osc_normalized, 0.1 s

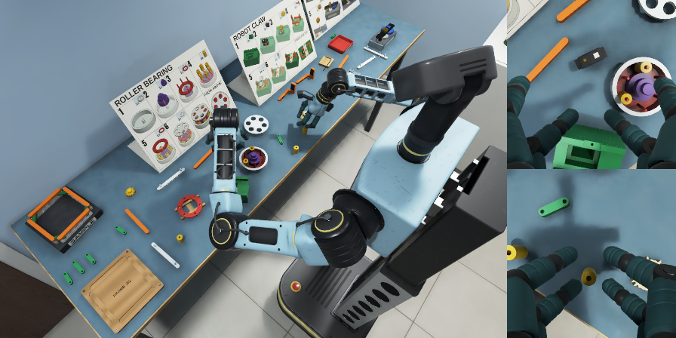R 446 -230 65, 32 23 -92, 57 -82 -1, 23, tips 19 -20 130, 19 19 129, -19 19 129, -19 -18 129. L 551 75 127, 25 -21 -94, -65 -76 0, 112, tips 19 66 131, 19 -66 131, -19 -21 131, -19 21 131. Base. Camera 40 538 1030, 35 -41 -84, -76 -65 0

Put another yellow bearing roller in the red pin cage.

[-0.002, 0.002, 0.003, -0.006, -0.008, -0.006, 0.58, 0.000, -0.056, 0.020, 0.000, 0.093, 0.030, 0.000, 0.091, 0.030, 0.000, -0.098, 0.030, 0.021, 0.133, 0.008, -0.014, -0.015, -0.001, -1.00, 0.000, 0.000, 0.000, 0.000, 0.000, 0.000, 0.000, 0.000, 0.000, 0.000, 0.000, 0.000, 0.000, 0.000, 0.000]
